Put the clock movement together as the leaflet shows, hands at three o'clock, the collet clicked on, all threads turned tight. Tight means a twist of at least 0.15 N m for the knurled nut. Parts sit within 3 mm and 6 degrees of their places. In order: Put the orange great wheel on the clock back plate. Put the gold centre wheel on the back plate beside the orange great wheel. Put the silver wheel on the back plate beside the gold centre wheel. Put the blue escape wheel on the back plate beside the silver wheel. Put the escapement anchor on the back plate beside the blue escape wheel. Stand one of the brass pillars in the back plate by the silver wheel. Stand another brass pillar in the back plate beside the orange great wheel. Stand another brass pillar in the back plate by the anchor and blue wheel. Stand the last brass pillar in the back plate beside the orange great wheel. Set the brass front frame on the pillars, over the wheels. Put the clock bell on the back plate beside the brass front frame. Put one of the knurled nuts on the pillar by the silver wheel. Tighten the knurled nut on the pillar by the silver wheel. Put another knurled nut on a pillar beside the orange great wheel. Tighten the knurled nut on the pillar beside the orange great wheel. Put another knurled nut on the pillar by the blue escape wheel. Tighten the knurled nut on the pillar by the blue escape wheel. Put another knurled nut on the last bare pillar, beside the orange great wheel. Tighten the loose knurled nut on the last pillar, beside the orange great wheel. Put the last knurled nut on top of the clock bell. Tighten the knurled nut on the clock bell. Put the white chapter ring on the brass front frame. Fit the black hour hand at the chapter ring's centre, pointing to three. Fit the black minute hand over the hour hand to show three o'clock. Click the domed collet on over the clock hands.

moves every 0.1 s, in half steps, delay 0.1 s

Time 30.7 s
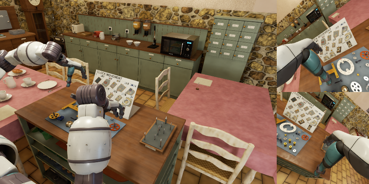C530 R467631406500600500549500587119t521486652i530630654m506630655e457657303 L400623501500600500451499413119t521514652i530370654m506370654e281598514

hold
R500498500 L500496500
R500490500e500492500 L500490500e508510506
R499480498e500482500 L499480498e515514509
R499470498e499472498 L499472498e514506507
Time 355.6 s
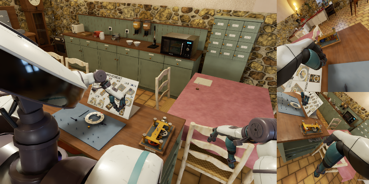C530 R593640376500600500479500598119t521486652i530630654m506630655e597647257 L469665481505600499402505517000t523447652i534437654m510438653e354611422

L496488501t500500498i500497500m499496500
L487482505t499514500i501488501m500486501
L466492513500502500500t499523501i501479502m500481501
L443512521499504498500i500484501m500481502
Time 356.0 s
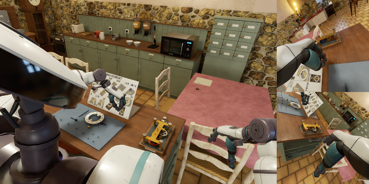C530 R593640376500600500479500598119t521486652i530630654m506630655e597647257 L468662482505600499402505517003t522453651i535429654m509430654e352610421

L430536526499506498500t500512501i499489500
L425554530500506500500e478514485
L427562529500506500500m500499500e482514486
L426566527498504501500e486518487
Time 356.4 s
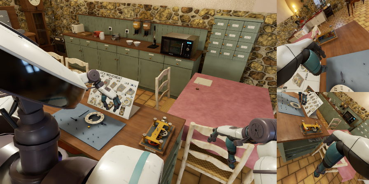C530 R593640376500600500479500598119t521486652i530630654m506630655e596647257 L453671487506600499403506522035t522470653i534415655m509415655e347614418

L428566527498504501500t500499501i500501500e491522488
L436566525500504500500e496522491
L455564518502504499500e502522493
L475558508e509520496
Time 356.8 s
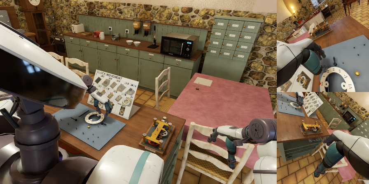C530 R593640376500600500479500598119t521486652i530630654m506630655e597647257 L439685493507600498403507524034t522469653i534415655m509415655e346619416

L492542502e510516497
L498524501e506510500
L500512500e502504501
L500502500500500500500
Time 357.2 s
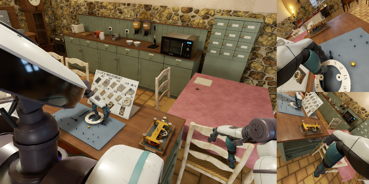C530 R593640376500600500479500598119t521486652i530630654m506630655e596647257 L437693494506600498403507525033t522469654i534416655m509415655e348621415

hold
hold
hold
L500508500
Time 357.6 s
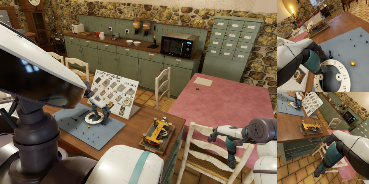C530 R593640376500600500479500598119t521486652i530630654m506630655e596647257 L437693494507600498403507525033t522469654i534416655m509415655e347621415

L498516501
L500522500
L500518500
L500512500
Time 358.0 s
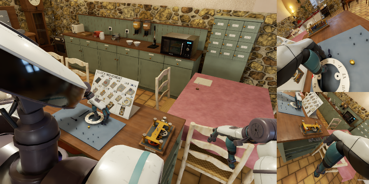C530 R593640376500600500479500598119t521486652i530630654m506630655e596647257 L437696494507600498403507525033t522469654i534416655m509415655e348623415

hold
Lt500498500i500503500m501503500
Lt500495500i500507500m501506500
hold
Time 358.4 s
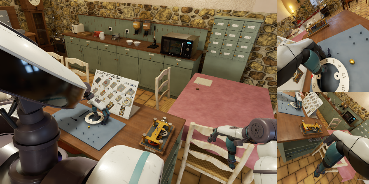C530 R593640376500600500479500598119t521486652i530630654m506630655e596647257 L436697494506600498403506525030t522468654i534418655m509418655e348623415

Lt500494500i500507500m500506500
Lt500494499i500507499m500506499
Lt500494499i500507499m500506499
Lt500494500i499501500m500506500
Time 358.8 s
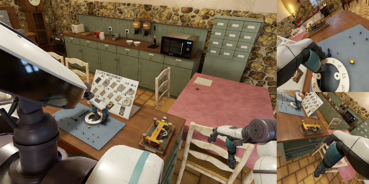C530 R593640376500600500479500598119t521486652i530630654m506630655e596647257 L436697494506600498403506525017t522463653i534426655m509425654e348623415

Lt499500500i499500500m500505500
Lt500495499i499504499m499502499
Lt501483495i499510497m499507496
Lt503471490i498515495m499511494
Lt503468488i497516494m499513493
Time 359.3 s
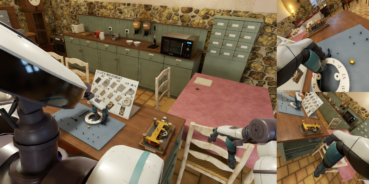C530 R593640376500600500479500598119t521486652i530630654m506630655e596647257 L436697494506600498403506525014t522462653i534427655m509428654e348623415

Lt503468488i497517494m499514493
L502496499
L504488499
L513466495
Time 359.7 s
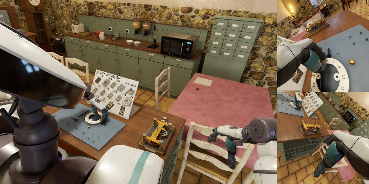C530 R593640376500600500479500598119t521486652i530630654m506630655e596647257 L437696494506600498403507525013t521461653i534428655m510428654e348623415

L528444489
L553432480501498502500e499472513
L573430471e508470516
L584432466499498502500e515476517
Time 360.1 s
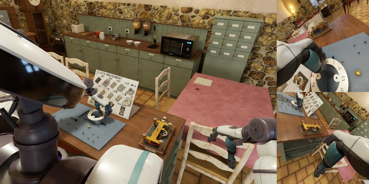C530 R593640376500600500479500598119t521486652i530630654m506630655e597647257 L447683489506600499403506524012t521461653i534429655m510428654e348618417

L587432467498496501500e521478517
L587438467e525480518
L587436467500498500500
L590448464501496502500
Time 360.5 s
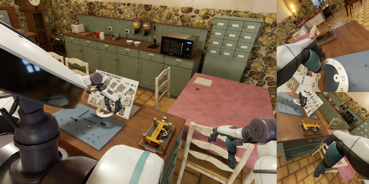C530 R593640376500600500479500598119t521486652i530630654m506630655e597647257 L465669482505600498403505522012t521461653i534429655m510428654e353613421

L597464460
L601482459500496500500t505468487i497515494e549494522
L602494461e555496521
L602498461500496500500e561500519
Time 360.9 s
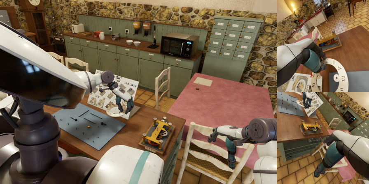C530 R593641376500600500479500598119t521486652i530630654m506630655e597647257 L486664474504600498402504520012t521461653i535429655m510428654e364612426

L602498461502496501500e564502516
L601502457502496501500e566502516
L602500457e570500515
L601498459500496500500e574498514
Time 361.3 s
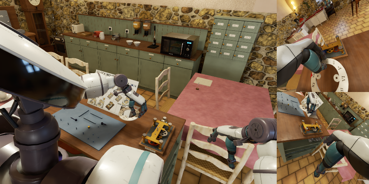C530 R593640376500600500479500598119t521486652i530630654m506630655e597647257 L508664465503600499402503517012t521461653i535429655m510428654e379612429

L601500459500496500500e577498511
L602502461502496499500e579500509
L601504459502496501500e582500506
L599518460e583506501
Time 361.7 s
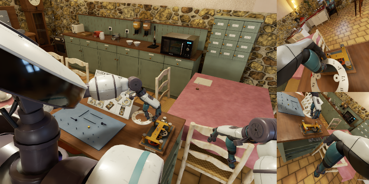C530 R593640376500600500479500598119t521486652i530630654m506630655e597647257 L530665456502600499401502514012t521461653i535429655m510428654e396612431

L596532463502496499500e581512495
L583550468t506468488i496515494e572520490
L564556475502498499500
L535546485
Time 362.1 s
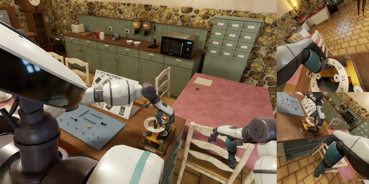C530 R593640376500600500479500598119t521486652i530630654m506630655e597647257 L548674450501600499401501512012t522461653i534429655m510428654e412615429

L513528493
L500510500
L498504501500500500500
hold
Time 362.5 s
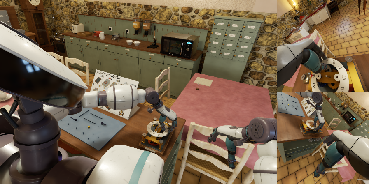C530 R593640376500600500479500598119t521486652i530630654m506630655e596647257 L549678449501600500401501512012t522461653i534429655m510428654e414617428

hold
hold
hold
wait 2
L500498500498496501500
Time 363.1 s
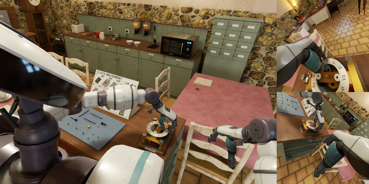C530 R593640376500600500479500598119t521486652i530630654m506630655e596647257 L550678449501600499401501512012t522461653i534429655m510428654e414617428

L501500502496492501500
L501504502497492503500
L501508502499494502500
L500508500
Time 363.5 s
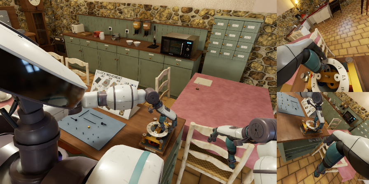C530 R593640376500600500479500598119t521486652i530630654m506630655e596647257 L550678449500600497400501507012t522461653i534429655m510428654e414618428

L500510500
L500510500
L500510500
hold
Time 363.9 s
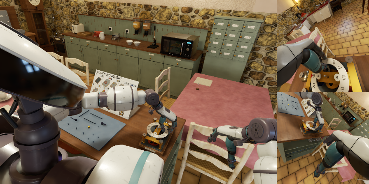C530 R593640376500600500479500598119t521486652i530630654m506630655e596647257 L550681449500600497400500507012t522461653i534429655m510428654e415619428

hold
hold
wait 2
L500500500t502483495i498508497m499507497
Lt499500500i500501500m500501500
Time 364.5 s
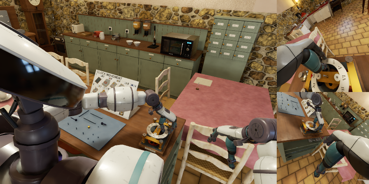C530 R593640376500600500479500598119t521486652i530630654m506630655e596647257 L550681449500600497400501507012t522461653i534429655m510428654e415619428

Lt500501500i500499500m500499500
hold
Lt501500500i500499500m500499500
Li500499500m500499500
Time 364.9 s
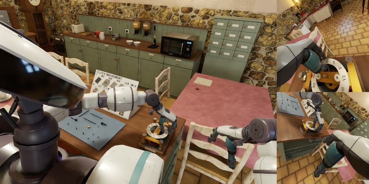C530 R593640376500600500479500598119t521486652i530630654m506630655e596647257 L550681449500600497400500507018t522464654i534426655m510426654e415619428

Lt500504500i500495500m500494500
Lt500507499i500489499m500489500
Lm499491500
Lt500502500i500494500
Lt500498500
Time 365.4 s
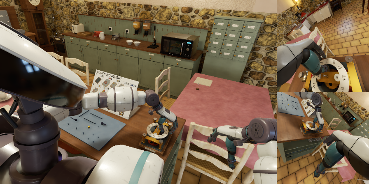C530 R593640376500600500479500598119t521486652i530630654m506630655e596647257 L550681449500600497400500507034t521470653i534416654m509416654e415619428

hold
L500494500
L500482500
L500462500
L500440500e495468512
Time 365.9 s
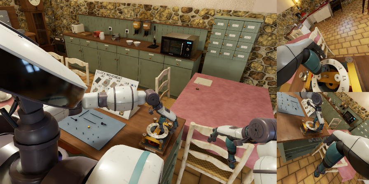C530 R593640376500600500479500598119t521486652i530630654m506630655e596647257 L550678449500600498400500507031t522468653i534416655m509416654e414617428

L500436500e495464512
L500452500e496474507
L499476498e499488504
L500490500e499496502
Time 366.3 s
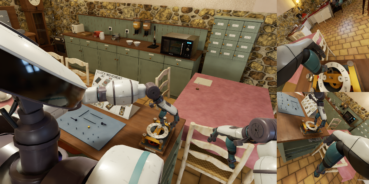C530 R593640376500600500479500598119t521486652i530630654m506630655e597647257 L550667449500600498400501506031t522468653i534416655m509416654e414612430

hold
hold
hold
Lt500501501i500498501m500501500
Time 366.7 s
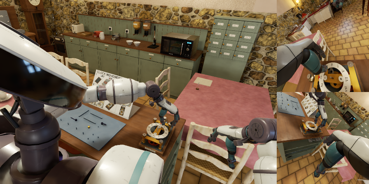C530 R593640376500600500479500598119t521486652i530630654m506630655e597647257 L549666449500600498400500507032t522468653i534416655m509416654e414611430

Lt499511503i498487503m499509495
Lt499526502i496471502m498526473
Lt500537499i493466499m499528453
Lt501535497i491469496m500517450
Li493481495m501504472
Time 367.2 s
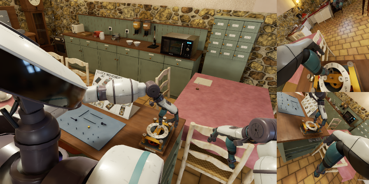C530 R593640376500600500479500598119t521486652i530630654m506630655e597647257 L550666449500600497400500506063t521498655i529384657m507444617e414612430

Li494491497m501502489
Lt500503499i497497499m501500494
hold
Lm500499496
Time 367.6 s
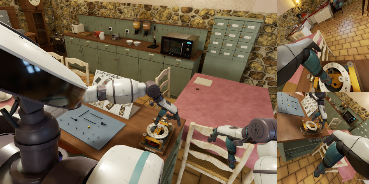C530 R593640376500600500479500598119t521486652i530630654m506630655e597647257 L550666449500600497400500507085t522513652i522370653m508446597e414612430

hold
L500496500t500492501i500504501
L500488500t500488501i500507502
L490484503500496500500t500486501i500509502
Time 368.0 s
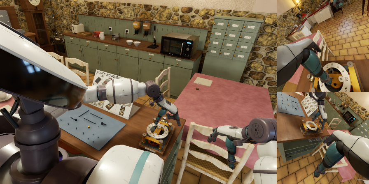C530 R593640376500600500479500598119t521486652i530630654m506630655e597647257 L550665449500600497400500507077t522507653i522374654m508445593e414611430

L475488508500490500500t500488500i500510501
L456492513500482500500t500489500i500510500
L441496519500476500500t500490500i500510500e433490505
L431498522500472500500t500490497i500510500e425488505
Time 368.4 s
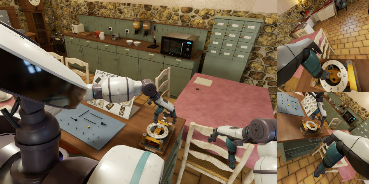C530 R593640376500600500479500598119t521486652i530630654m506630655e597647257 L541664452500600498400500494056t522492653i522387655m508445593e404609432

L427500523500470500500t501489490i500511497e424490501
L427502521500470500500t502488482i500511491
L427498523501470502500t502492483i501510486
L427502523501470502500t501494490i503508484
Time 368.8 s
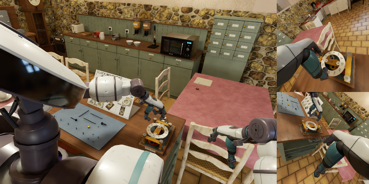C530 R593640376500600500479500598119t521486652i530630654m506630655e596647257 L526663456501600498404500472033t524477637i522403646m508445593e388608431

L427502523501470502500t500493496i502508489
L427500523501470502500t500491499i502509494e436494492
L427500523500470500500t500489500i501510499e439492489
L427500521500470500500t500495500i501505500e441494486
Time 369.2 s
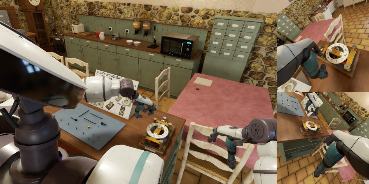C530 R593640376500600500479500598119t521486652i530630654m506630655e596647257 L510664461501600498413500451018t524468633i525414635m508445593e374608429

L427500523501470502500t500499500i500505500
L427502521499470502500i500504500
L429500522501470502500t500501500
L429498522501470502500t500498500i500502500
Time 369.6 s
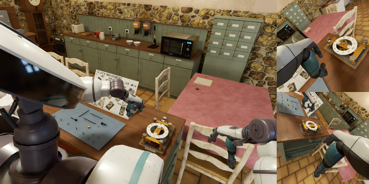C530 R593640376500600500479500598119t521486652i530630654m506630655e596647257 L495663466501600498426500433014t524467633i526419635m508445593e362608426

L427502523501470502500t500499499i500502499e452494483
L427502523501470502500t501495498i501506498m500500498e452492483
L427500523501470502500t500498500i500501500m500501500e454494483
L429502520501472502500t500498500i500502500m500500499e458496482
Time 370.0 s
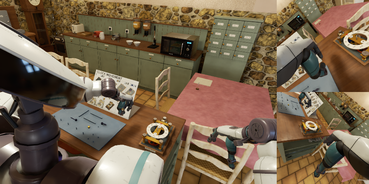C530 R593640376500600500479500598119t521486652i530630654m506630655e596647257 L479664471500600499443499418008t524463632i526423634m508446592e351607422

L427506521501470502500t500500501i500497501m500500501e458498480
L427514523501470502500e461502479
L427530523501470502500e463508478
L427542523501470502500e465512478
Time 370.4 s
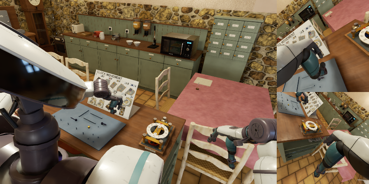C530 R593640376500600500479500598119t521486652i530630654m506630655e596647257 L463667476500600499463499407009t524463633i526421635m508446593e342607417

L427552521501470502500e469516477
L427554523501470502500e472516478
L427554523502470501500e474516478
L433556519502472499500e478518481
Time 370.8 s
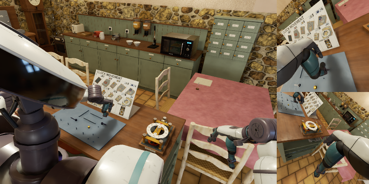C530 R593640376500600500479500598119t521486652i530630654m506630655e596647257 L448678481500600499484499401010t524463633i526420635m508446593e336611412

L442554517500476500500
L456556513501482502500
L477556508501490502500
L493552504
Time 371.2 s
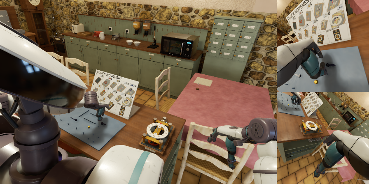C530 R593640376500600500479500598119t521486652i530630654m506630655e597647257 L438690484500600499498499400010t524463633i526420635m508446593e334615409

L498550501
L499538498
L498524499e504504499
L500510500
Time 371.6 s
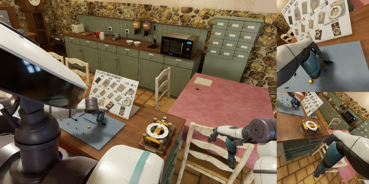C530 R593640376500600500479500598119t521486652i530630654m506630655e597647257 L438698484499600499498499400010t524463633i526420635m508446593e335618409

hold
L499504498500498500500
hold
L501498502
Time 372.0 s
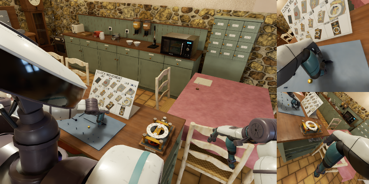C530 R593640376500600500479500598119t521486652i530630654m506630655e596647257 L438699484500600499499499400010t524463633i526420635m508446593e335618409

hold
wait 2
L502504499500502500500
L502510499
L502514499
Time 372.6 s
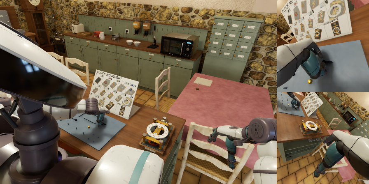C530 R593640376500600500479500598119t521486652i530630654m506630655e596647257 L438699484500600499498499400010t524463633i526420635m508446593e335618409

L500512500
hold
hold
Lt500498500i500502500
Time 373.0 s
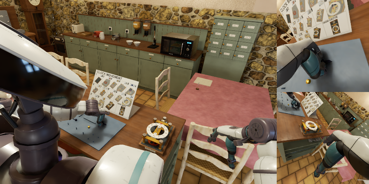C530 R593640376500600500479500598119t521486652i530630654m506630655e596647257 L438701484500600499498499400010t524463633i526420635m508446593e336619409

L500502500t500495500i500505500
Lt500495500
Li500505500
Lt500502500i501505500
Li501505500
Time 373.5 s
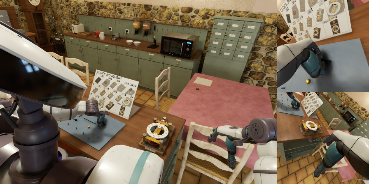C530 R593640376500600500479500598119t521486652i530630654m506630655e596647257 L438701484500600499498499400003t524459634i527426635m509446593e336619409

Li501505500
Lt500498499i500500499
Lt501495498i500501498m500500498
Lt501493498i500502498m500501496
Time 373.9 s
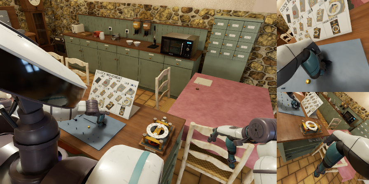C530 R593640376500600500479500598119t521486652i530630654m506630655e596647257 L438701484500600499498499400003t524461633i527429635m509446593e336619409

L500498500
L500494500i500505498m500500496
L500488500t500495499i501505498m500500496
L502468499m500500496
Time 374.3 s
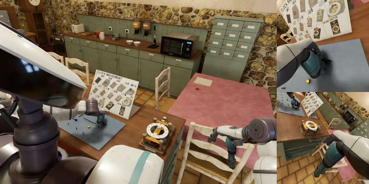C530 R593640376500600500479500598119t521486652i530630654m506630655e596647257 L438701484500600499498499400000t525458633i527429635m509446588e335619409

L508448498t500494498i501505498m500500496
L529434491i501506498m500500496e508476516
L551432483e525480525
L570432476500498500500m500500496e541488531
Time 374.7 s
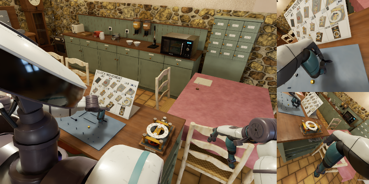C530 R593640376500600500479500598119t521486652i530630654m506630655e597647257 L442689483500600500498500400000t524458633i527429636m509446583e337615412

L582434473e552490534
L586440472498498501500e561494538
L586442472i501506497m500498499e568494538
L591458468e575500536
